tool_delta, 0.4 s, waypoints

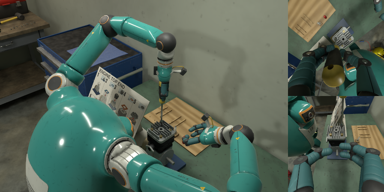R 172 730 728, -59 56 58, 71 1 70, 16, tips 0 -17 129, 12 16 130, -12 16 131. L 82 644 866, 1 100 0, -9 0 -100, 15, tips 0 17 144, 12 -11 145, -12 -19 147. Base. Camera 1017, 0 60 80, 100 0 0

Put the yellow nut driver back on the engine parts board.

R500500500500500500501t500499500i500500500m500500500 L500499488500500493486t500485494i500504499m500517493 B500500500
